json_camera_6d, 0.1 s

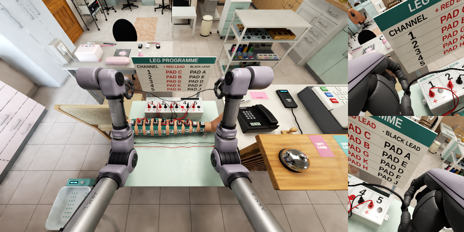R 218 -109 596, -20 53 82, 5 -83 55, 0, tips 16 35 108, 22 57 110, 5 45 63, -12 43 56, -28 40 52. L -216 -109 598, 20 53 82, 5 84 -55, 1, tips 15 -35 108, 22 -56 110, 5 -45 63, -12 -43 56, -28 -40 52. Base. Head 0 60. Camera 1579, 0 -50 -87
{"right": {"position": [0.218, -0.109, 0.596], "rotation": [-0.979, -0.149, -0.141, 0.048, -0.834, 0.549], "gripper": 0.000, "thumb": [0.016, 0.035, 0.108], "index": [0.022, 0.057, 0.110], "middle": [0.005, 0.045, 0.063], "ring": [-0.012, 0.043, 0.056], "little": [-0.028, 0.040, 0.052]}, "left": {"position": [-0.216, -0.109, 0.598], "rotation": [0.978, -0.148, -0.143, 0.046, 0.836, -0.547], "gripper": 0.001, "thumb": [0.015, -0.035, 0.108], "index": [0.022, -0.056, 0.110], "middle": [0.005, -0.045, 0.063], "ring": [-0.012, -0.043, 0.056], "little": [-0.028, -0.040, 0.052]}, "base": [0.000, 0.000, 0.000], "head": [0.002, 1.047]}

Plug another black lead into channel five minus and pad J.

{"right": {"position": [0.218, -0.108, 0.596], "rotation": [-0.979, -0.149, -0.140, 0.048, -0.834, 0.550], "gripper": 0.000, "thumb": [0.017, 0.040, 0.107], "index": [0.022, 0.053, 0.108], "middle": [0.005, 0.045, 0.063], "ring": [-0.012, 0.043, 0.056], "little": [-0.027, 0.039, 0.051]}, "left": {"position": [-0.216, -0.107, 0.598], "rotation": [0.978, -0.149, -0.144, 0.047, 0.836, -0.547], "gripper": 0.000, "thumb": [0.016, -0.039, 0.107], "index": [0.022, -0.052, 0.107], "middle": [0.005, -0.045, 0.063], "ring": [-0.012, -0.042, 0.056], "little": [-0.027, -0.040, 0.051]}, "base": [-0.002, 0.000, 0.000], "head": [0.005, 1.048]}
